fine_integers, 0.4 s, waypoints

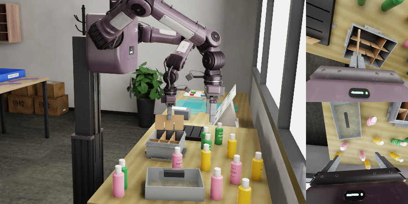R 542 -300 294, 0 0 -100, -19 98 0, 110. L 314 60 168, -1 0 -100, 27 -96 -1, 2. Base. Camera 621 -1544 624, -23 95 -23, 97 24 2
54169,-30014,29411,-3003,31268,40,11000,31365,5981,16827,-31077,-4212,70,156,0,0,0

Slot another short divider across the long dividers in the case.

54167,-30035,29405,-3005,31266,39,11000,31466,161,15823,-31380,-164,77,0,-7,-15,4
